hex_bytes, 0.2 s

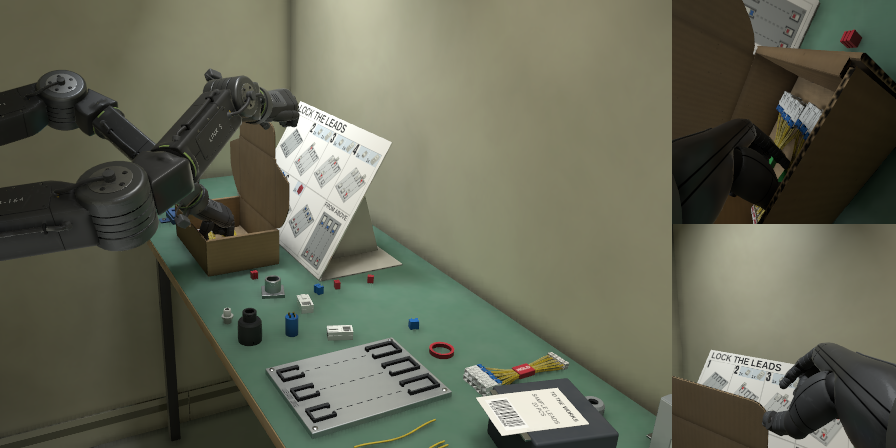R -105 293 1292, -8 67 74, 83 -37 42, 18, tips 13 18 105, 12 61 105, 5 36 63, -8 33 56, -18 33 50. L -238 574 1342, -17 93 32, -92 -3 -39, 9, tips 13 -24 104, 13 -54 105, 5 -38 53, -9 -36 47, -18 -35 43. Base. Camera 593, 1 36 93, 100 -3 0

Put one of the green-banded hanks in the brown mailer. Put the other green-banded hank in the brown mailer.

800800800800800800C7C800800800800800800800800800800800800800800800800800800800800800E008118158028037F280E800800800800800800800800800800800800
